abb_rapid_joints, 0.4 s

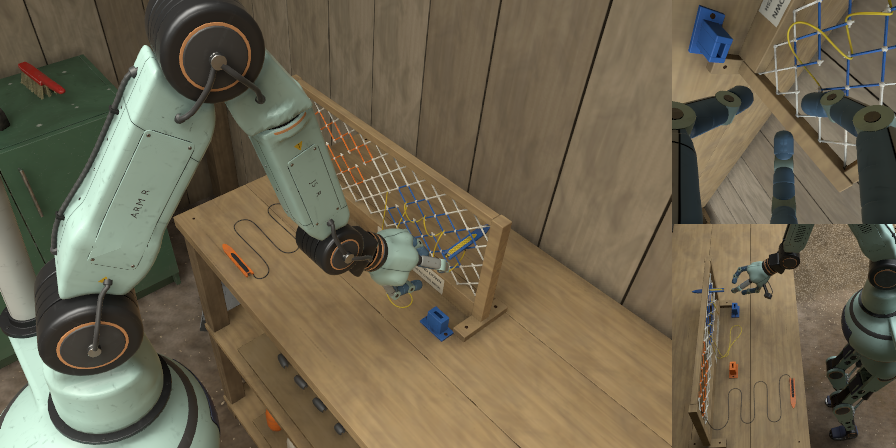R joints 14 21 139 -13 -36 1, 494 -96 988, 76 -7 -64, 65 3 76, 41, tips 0 -36 147, 21 12 146, -21 12 147. Torso joints 308. Base. Camera -51 -576 1742, 44 59 -68, 80 -60 -1
MoveAbsJ [14.1,21.4,138.7,-13.5,-35.7,1.4], vmax, fine, tool0;
g_MoveTo 40.5;
Set_thumb [0.0,-36.1,146.7];
Set_index [21.1,12.4,146.4];
Set_middle [-21.1,11.9,146.7];
Set_torso [307.9];
Set_base [0.0,0.0,0.0];

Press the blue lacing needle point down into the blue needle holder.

MoveAbsJ [19.2,40.8,139.0,-20.8,-80.1,-1.9], vmax, fine, tool0;
g_MoveTo 40.1;
Set_thumb [0.0,-36.0,146.7];
Set_index [21.2,12.5,146.3];
Set_middle [-21.2,12.0,146.7];
Set_base [0.0,0.1,0.0];
